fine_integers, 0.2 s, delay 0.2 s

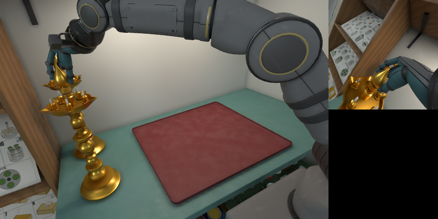R 503 455 1261, 21 35 -91, 85 39 35, 11, tips -3 21 105, 28 52 105, 6 37 59. Base. Camera -20 394 1378, 82 -33 -47, -42 -90 -10
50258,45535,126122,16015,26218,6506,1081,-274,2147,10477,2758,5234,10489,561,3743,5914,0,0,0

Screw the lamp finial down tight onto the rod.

50259,45527,126139,16006,26211,6540,0,1032,3076,10332,1998,4261,10153,559,3742,5879,0,-10,0
